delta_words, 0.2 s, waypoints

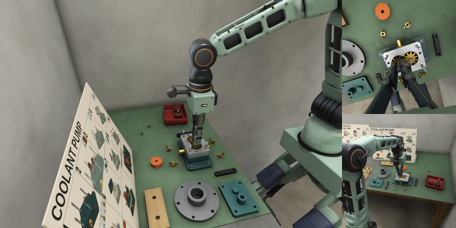R 77 433 525, 0 100 0, -16 0 99, 9. Base. Camera 522, -1 54 84, 100 2 0

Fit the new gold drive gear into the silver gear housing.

R down 1 tipaway 0 open 13 B500500500
